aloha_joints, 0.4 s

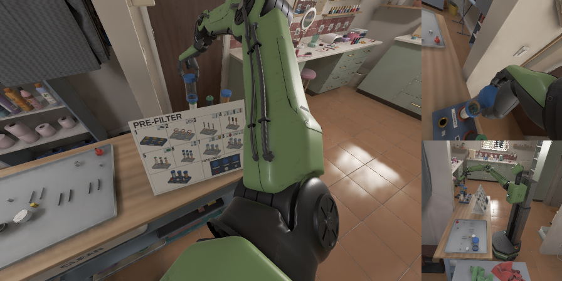R joints -45 137 53 50 124, 611 -489 269, -1 -2 -100, 96 28 -1, 50, tips 15 13 124, 23 79 125, 6 78 125, -10 43 56. Torso joints 633. Base. Head -49 48. Camera 102 -59 566, 44 -50 -75, -75 -66 0
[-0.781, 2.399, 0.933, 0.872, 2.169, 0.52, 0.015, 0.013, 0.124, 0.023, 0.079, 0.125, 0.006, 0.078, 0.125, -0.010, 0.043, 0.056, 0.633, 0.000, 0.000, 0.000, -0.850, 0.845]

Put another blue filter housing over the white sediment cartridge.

[-0.785, 2.392, 0.954, 0.848, 2.162, 0.37, 0.017, 0.040, 0.119, 0.021, 0.066, 0.123, 0.007, 0.064, 0.121, -0.010, 0.043, 0.056, 0.633, 0.000, 0.000, 0.000, -0.849, 0.845]
